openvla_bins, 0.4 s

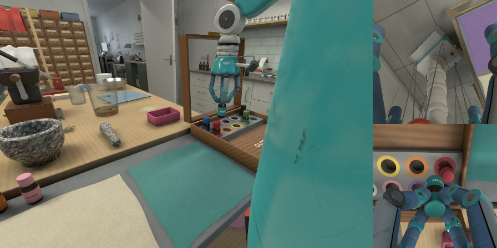R 116 -80 531, -1 92 40, -100 -5 8, 16, tips 0 -15 123, 15 0 123, 0 15 124, -15 0 123. L -378 87 -235, -1 92 40, -86 -21 47, 126, tips 0 73 123, 73 0 123, 0 -73 123, -73 0 123. Base. Head -60 24. Camera 1152, 0 -91 -41

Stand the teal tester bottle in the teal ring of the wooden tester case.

182 111 166 130 129 127 4 128 128 128 128 128 128 128 128 128 128 128 128 128 128 128 128 128 128 255 128 128 128 128 128 128 128 128 128 128 128 128 128 128 128 128 128
